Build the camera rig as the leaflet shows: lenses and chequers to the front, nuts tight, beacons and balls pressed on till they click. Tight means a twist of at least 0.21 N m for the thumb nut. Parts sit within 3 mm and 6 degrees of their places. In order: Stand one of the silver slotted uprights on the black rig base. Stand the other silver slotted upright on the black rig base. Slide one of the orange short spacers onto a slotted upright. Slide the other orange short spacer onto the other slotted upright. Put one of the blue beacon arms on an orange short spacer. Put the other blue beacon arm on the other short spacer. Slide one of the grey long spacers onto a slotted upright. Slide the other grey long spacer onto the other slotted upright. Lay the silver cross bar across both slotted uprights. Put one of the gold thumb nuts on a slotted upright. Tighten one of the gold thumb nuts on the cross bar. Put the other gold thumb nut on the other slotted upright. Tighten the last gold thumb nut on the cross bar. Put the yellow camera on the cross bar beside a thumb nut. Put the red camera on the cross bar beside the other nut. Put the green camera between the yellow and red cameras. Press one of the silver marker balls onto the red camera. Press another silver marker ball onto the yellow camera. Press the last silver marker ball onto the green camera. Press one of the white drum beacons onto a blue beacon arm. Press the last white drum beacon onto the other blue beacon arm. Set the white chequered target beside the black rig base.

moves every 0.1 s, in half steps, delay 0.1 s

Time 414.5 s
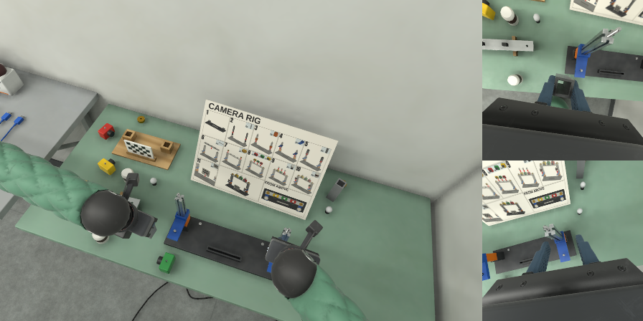C556 R544696312518584552594501466051e595620176 L450699327513594532592501460029e324636347

R581456517483510505500 L539398530500492500500e542448508
R592482526483510507500 L541402531500492500500
R594508533483510507500 L547414536502492499500
R594514546483510507500e498488561 L550432539502494499500
R588520552483510507500e496484579 L545466536499494498500
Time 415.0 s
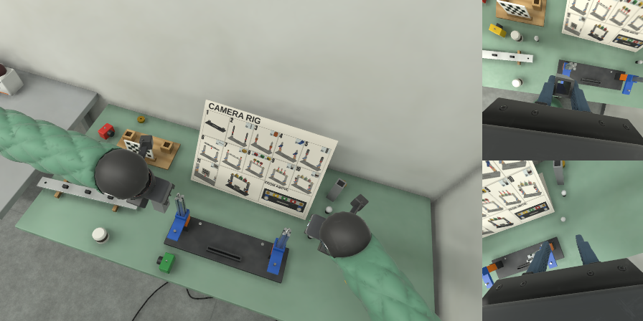C556 R567685318516592535590500457051e595617179 L463671336511594533594501467029e334622349

R581520563483510507500 L534492529499496498500
R572520570483512507500 L520512517
R563520579483512507500 L508518506
R554520586486510509500 L500516500
R541520592486510509500e467502640 L497506499
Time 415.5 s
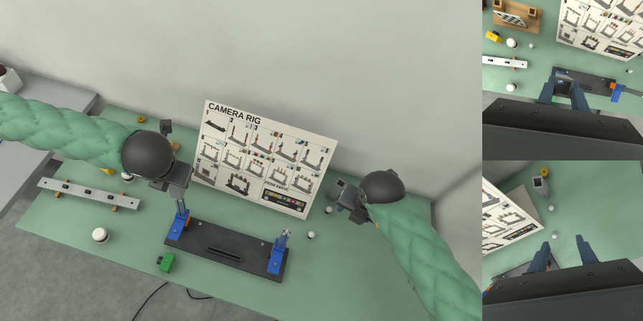C556 R588691335511598519586500448051e593615200 L471670343510594533595500470029e341622349

R534518594486510509500e458506645 L497500497
R523518600485510507500e447518657
R517520601487510506500e437528660
R507528596489508506500e430534652
R503540577493506504500
